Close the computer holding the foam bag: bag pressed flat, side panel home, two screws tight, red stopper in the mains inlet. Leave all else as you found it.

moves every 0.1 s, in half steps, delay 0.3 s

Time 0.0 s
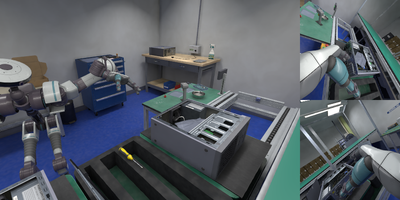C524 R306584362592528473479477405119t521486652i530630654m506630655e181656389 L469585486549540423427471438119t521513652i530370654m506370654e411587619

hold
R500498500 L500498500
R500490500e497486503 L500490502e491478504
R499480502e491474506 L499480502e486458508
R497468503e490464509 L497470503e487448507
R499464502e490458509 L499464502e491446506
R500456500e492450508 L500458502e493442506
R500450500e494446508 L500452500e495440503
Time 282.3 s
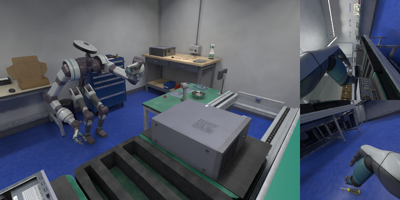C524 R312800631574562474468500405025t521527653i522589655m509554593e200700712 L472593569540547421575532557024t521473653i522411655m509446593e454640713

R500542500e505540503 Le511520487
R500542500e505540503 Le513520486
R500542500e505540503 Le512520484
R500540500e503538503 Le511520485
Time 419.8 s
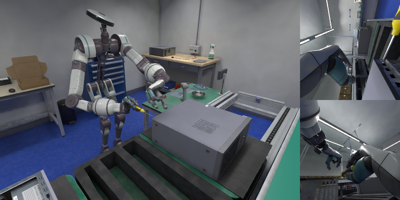C524 R478619493560500420479403485014t521539653i533573654m508575654e339640563 L516594449539547421576532556024t521473653i522411655m509446593e488580614

R495500495419498585500e424392422
R497500495419498585500
R497496495419496587500
R497496495419498587500e447388446
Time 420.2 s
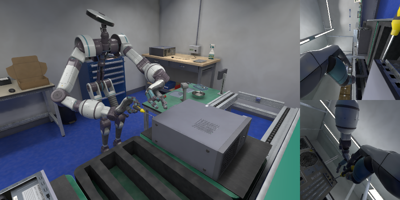C524 R478620493563491423539418541014t521539653i533573654m508575654e323622547 L516594449539547421576532556024t521473653i522411655m509446593e488580614

R495494495419498587500
R497494497419498587500
R497492497420500589500
R500492498419500587500e511422462
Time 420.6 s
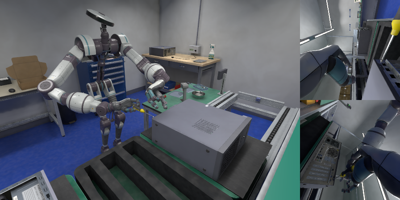C524 R477620492570488430570490571014t521539653i533573654m508575654e313601537 L516594449539547421576532556024t521473653i522411655m509446593e488580614

R500492500421500586500e529430461
R502494501421500586500
R502492501421502586500
R504492501421504586500
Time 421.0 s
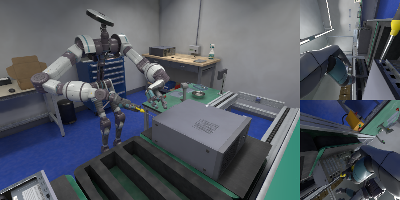C524 R477620492576493436550570552014t521539653i533573654m508575654e314587530 L516594449539547421576532556024t521473653i522411655m509446593e488580614

R505494503419504587500
R507494504419504585500
R507496504419504585500
R509498504438504564500
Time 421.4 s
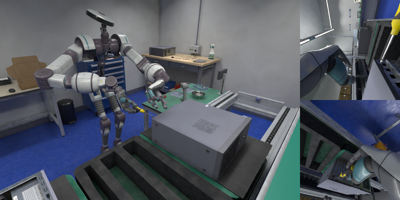C524 R476620492577503437493600497014t521539653i533573654m508575654e329580524 L516594449539547421576532556024t521473653i522411655m509446593e488580614

R511500501474504527500
R507500496500504500500
R505500497508502492500
R504502499506500492500
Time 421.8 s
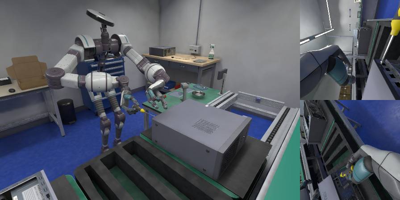C524 R477619492574509433453578458014t521539653i533573654m508575654e345579522 L517594449539547421576532557024t521473653i522411655m509446593e488580614

hold
R502500500502500500500
hold
R500500500
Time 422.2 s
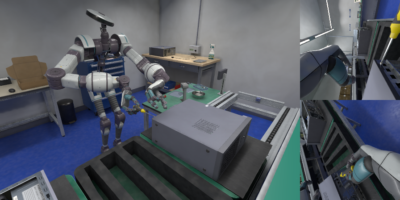C524 R478619491574508433457582462014t521539653i533573654m508575654e345579522 L516594449539547421576532556024t521473653i522411655m509446593e488580614

hold
hold
hold
R502500500
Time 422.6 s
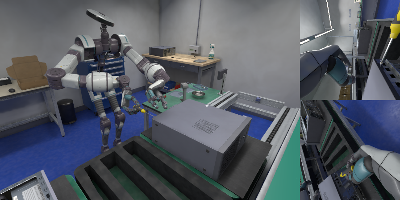C524 R478619491574509433456582462014t521539653i533573654m508575654e345579522 L516594449539547421576532556024t521473653i522411655m509446593e488580614

R504500499
hold
hold
hold
hold
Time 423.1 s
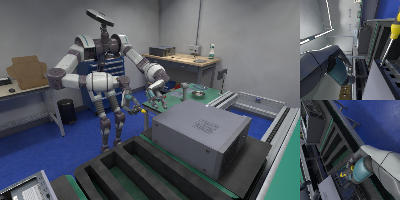C524 R479619491574509433456582462014t521539653i533573654m508575654e345579522 L516594449539547421576532556024t521473653i522411655m509446593e488580614

hold
hold
hold
R502498500
R501498498
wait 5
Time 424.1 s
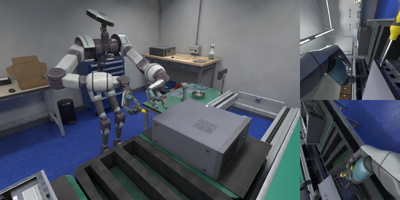C524 R479619491574509433456582462014t521539653i533573654m508575654e346579522 L516594449539547421576532556024t521473653i522411655m509446593e488580614

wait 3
R502500500
hold
R501500498
R501498498
R503498497
hold
hold
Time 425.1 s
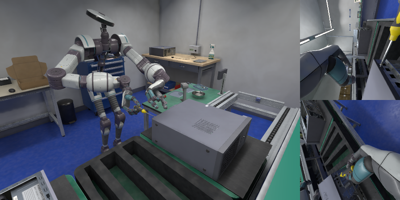C524 R479619490574509433456582462014t521539653i533573654m508575654e346579522 L516594449539547421576532556024t521473653i522411655m509446593e488580614

R501500498
hold
R500500500t501519494i498489495
hold
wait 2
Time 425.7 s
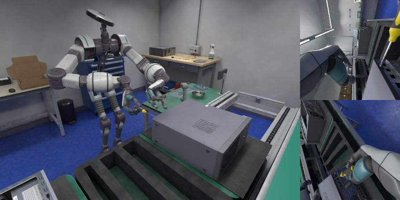C524 R480619490574509433456582462014t521539653i534573654m508575654e346579522 L516594449539547421576532556024t521473653i522411655m509446593e488580614

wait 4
R499500502
R497500503
R497500503
R497500503
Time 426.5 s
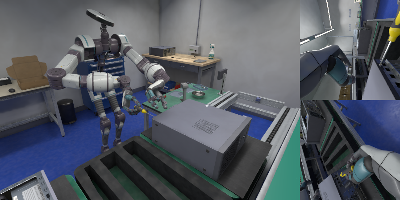C524 R480619490574509433456582462014t521540653i534573653m508575654e346579522 L516594449539547421576532556024t521473653i522411655m509446593e488580614

hold
hold
hold
hold
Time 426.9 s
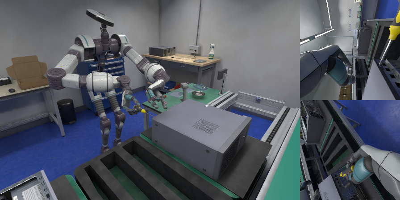C524 R479619491574509433456582462014t521540653i534573653m508575654e345579522 L516594449539547421576532556024t521473653i522411655m509446593e488580614

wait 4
R500500502
R503500503
R503500503
R503500503
hold
hold
hold
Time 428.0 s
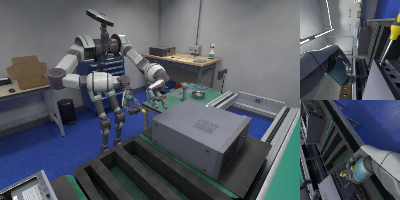C524 R479619491574509433456582462014t521540653i534573653m508575654e346580522 L516594449539547421576532556024t521473653i522411655m509446593e488580614

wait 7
R501500498
R503500497
R503498497
hold
hold
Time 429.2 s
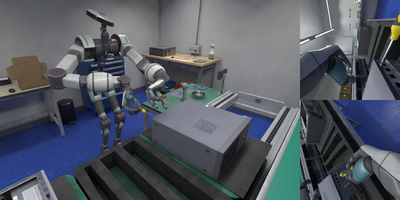C524 R480619491574509433456582462014t521540653i534573653m508575654e347580522 L516594449539547421576532556024t521473653i522411655m509446593e488580614

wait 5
R502500500
hold
R501500498
R501500498
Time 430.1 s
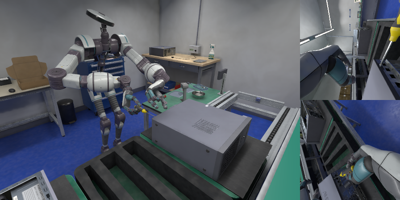C524 R480619491574509433456582462014t521540653i534573653m508575654e347580522 L516594449539547421576532556024t521473653i522411655m509446593e488580614

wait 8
R501500498
R503502497
hold
R503500497
hold
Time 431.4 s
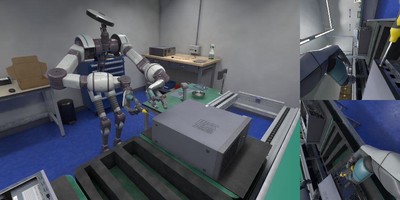C524 R480619491574509433456582462014t521540653i534573653m508575654e347580522 L516594449539547421576532556024t521473653i522411655m509446593e488580614

hold
hold
Ri498490497m500492497
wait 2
R503500495533500467500
R502500493565500434500
R498496490578500418500
R498498490579498415500
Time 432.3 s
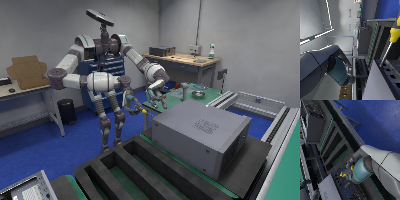C524 R481620491575508434463588470014t521540653i534573654m508575654e344580522 L516594449539547421576532556024t521473653i522411655m509446593e488580614

R498500492579496415500
R500500492579496415500
R500500494579496415500
R498500492575496421500
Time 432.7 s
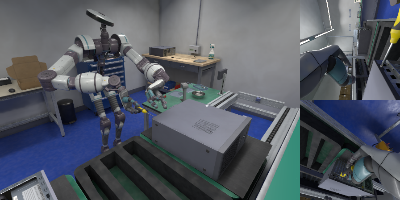C524 R480619490576500435521594525014t521540653i534573654m508575654e325585526 L516594449539547421576532556024t521473653i522411655m509446593e488580614

R498500492547496449500
R500498492517498477500
R503498497
hold
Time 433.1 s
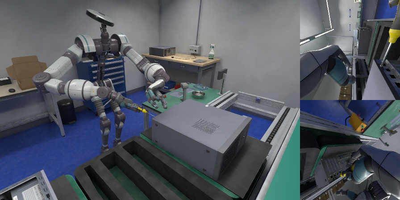C524 R480619489575494434559551562014t521540653i534573654m508575654e315589530 L516594449539547421576532556024t521473653i522411655m509446593e488580614

hold
hold
hold
R501500498
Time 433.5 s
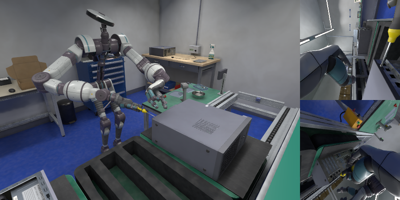C524 R480619490575492434560548563014t521540653i534573654m508575654e315589530 L516594449539547421576532556024t521473653i522411655m509446593e488580614

R502500500
R502498501t502520494
R505498503
hold
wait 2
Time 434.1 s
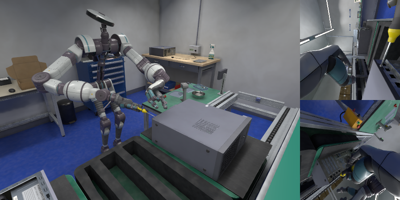C524 R480618490575492434560548563014t521540653i534573654m508575654e315589530 L516594449539547421576532556024t521473653i522411655m509446593e488580614

hold
hold
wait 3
R500498500
hold
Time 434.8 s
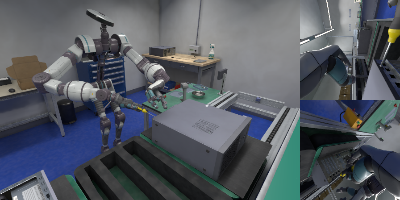C524 R480618490575492434560548563014t521540653i534573654m508575654e315590531 L516594449539547421576532556024t521473653i522411655m509446593e488580614

hold
hold
R500498500
hold
hold
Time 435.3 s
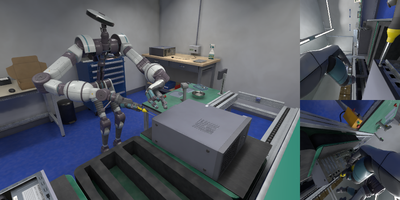C524 R480618490575492434561548563014t522540653i534573654m508575654e315590531 L516594449539547421576532556024t521473653i522411655m509446593e488580614

hold
hold
hold
hold
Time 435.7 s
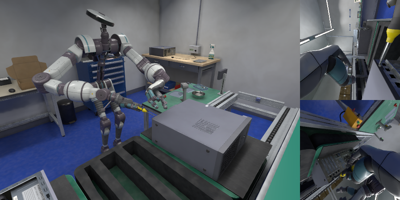C524 R480618490575492434561548563014t522540653i534573654m508575654e315590531 L516594449539547421576532556024t521473653i522411655m509446593e488580614

hold
hold
hold
hold
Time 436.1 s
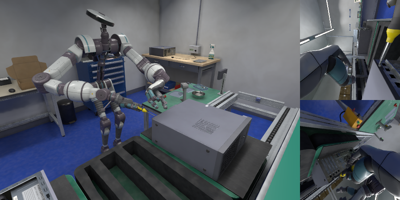C524 R480618490575492434561548563014t522540653i534573654m508575654e315590531 L516594449539547421576532556024t521473653i522411655m509446593e488580614

R500500500
hold
hold
hold
hold
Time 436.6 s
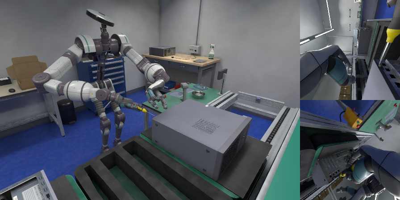C524 R480618490575492434561548563014t522540653i534573654m508575654e315590531 L516594449539547421576532556024t521473653i522411655m509446593e488580614

R500502500
hold
R500502500
R500502500
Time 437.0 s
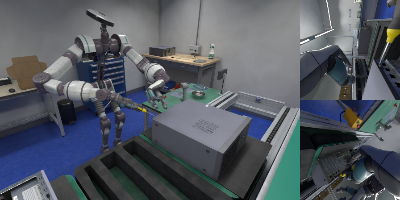C524 R480618490575492434561548563014t522540653i534573654m508575654e315590531 L516594449539547421576532556024t521473653i522411655m509446593e488580614

hold
hold
hold
hold
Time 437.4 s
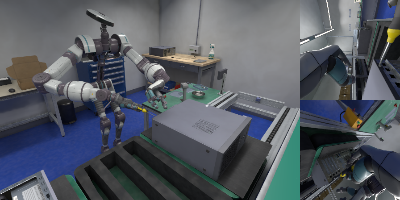C524 R480619490575492434561548563014t522540653i534573654m508575654e315590531 L516594449539547421576532556024t521473653i522411655m509446593e488580614

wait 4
R500502500
hold
R500502500
hold
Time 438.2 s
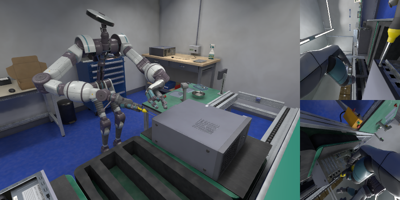C524 R480619490575492434561548563014t522540653i534573654m508575654e315590531 L516594449539547421576532556024t521473653i522411655m509446593e488580614

hold
hold
hold
Rt503519494i497489496m500491496
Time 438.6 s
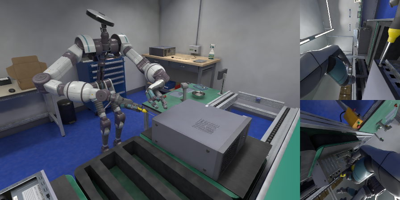C524 R480619490575492434561548563014t522540653i534573654m508575654e315590531 L516594449539547421576532556024t521473653i522411655m509446593e488580614

hold
hold
hold
hold
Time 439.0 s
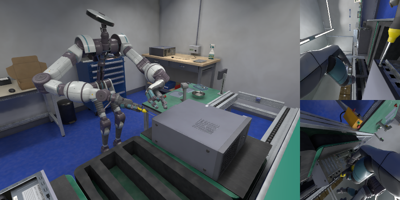C524 R480619490575492434561548563014t522540653i534573654m508575654e315590531 L516594449539547421576532556024t521473653i522411655m509446593e488580614

hold
R500500500
R500502498
hold
hold
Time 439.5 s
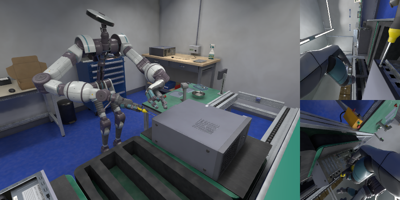C524 R480619490575492434561548563014t522540653i534573654m508575654e315590531 L516594449539547421576532556024t521473653i522411655m509446593e488580614

Rt501520494m500492497
hold
hold
hold
hold
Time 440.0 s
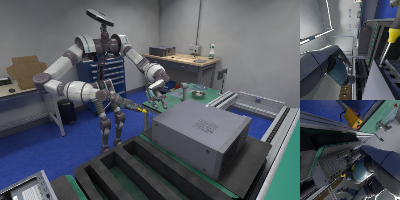C524 R480620490575492434561548563014t522540653i534573654m508575654e315590531 L516594449539547421576532556024t521473653i522411655m509446593e488580614

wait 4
R500500498
R498502499
hold
R498502500
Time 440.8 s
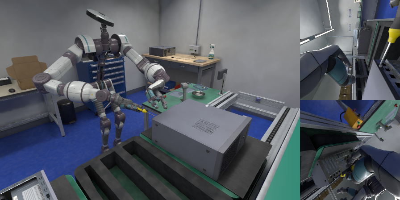C524 R480620490575492434561548563014t522540653i534573654m508575654e315590531 L516594449539547421576532556024t521473653i522411655m509446593e488580614

R500502498
R500502498
hold
Rt500519494
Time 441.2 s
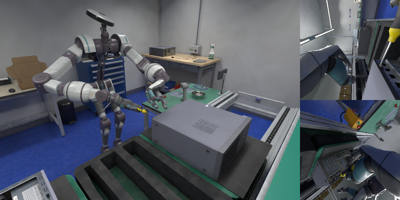C524 R480620490575492434561548563014t522540653i534573654m508575654e315590531 L516594449539547421576532556024t521473653i522411655m509446593e488580614

hold
hold
hold
hold
hold
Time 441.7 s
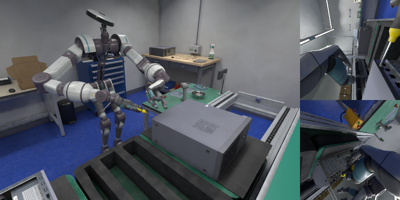C524 R480620489575492434561548563014t522540653i534573654m508575654e315590531 L516594449539547421576532556024t521473653i522411655m509446593e488580614

hold
hold
hold
R500502498
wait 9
R502500500512500491500
R502502500522500480500
R502502500526500473500
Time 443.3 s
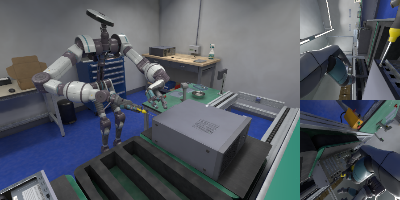C524 R479620489575492434561548563014t522540653i534573654m508575654e315589531 L516594449539547421576532556024t521473653i522411655m509446593e488580614

R502504500526500473500
R502502500526500473500
R500502500524500473500
R500502502516500483500
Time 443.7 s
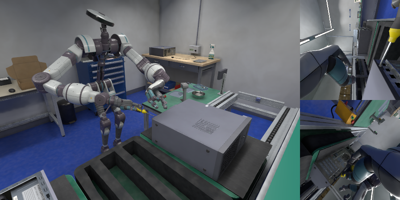C524 R480621489573491433567526570014t522540653i534573654m508575654e315590531 L516594449539547421576532556024t521473653i522411655m509446593e488580614

hold
R502498500500500498500
hold
R500502500
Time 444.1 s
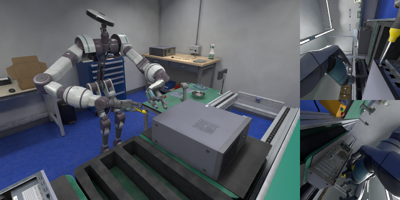C524 R480621489572491431569509572014t522540653i534573654m508575654e315592531 L516594449539547421576532556024t521473653i522411655m509446593e488580614

hold
hold
Rm500493498
hold
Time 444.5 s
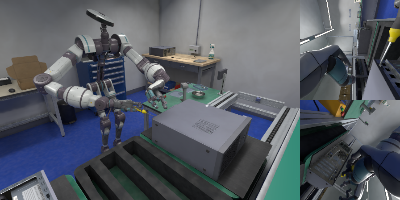C524 R480621489572490431569509572014t522540653i534573654m508575654e315592531 L516594449539547421576532556024t521473653i522411655m509446593e488580614

hold
hold
R502502500
R502504500
R502504500
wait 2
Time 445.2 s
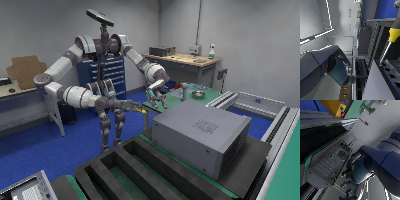C524 R480621489572490432569509572014t521540653i534573654m508575654e315592531 L516594449539547421576532556024t521473653i522411655m509446593e488580614

hold
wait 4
R500492498505498505500
R497482497509498510500
R499468494512496513500
